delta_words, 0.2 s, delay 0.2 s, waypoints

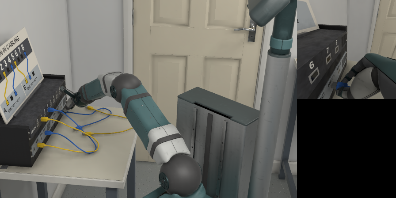R -344 892 1690, -63 77 11, 18 0 98, 2, tips 16 34 124, 16 58 125, 7 45 63. Base. Camera 949, 1 44 90, 100 -1 0

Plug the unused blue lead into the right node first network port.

R left 2 up 1 near 1 tipnear 2 cw 1 tipright 1 close 2t503521492i503480491m500500501 B500500500
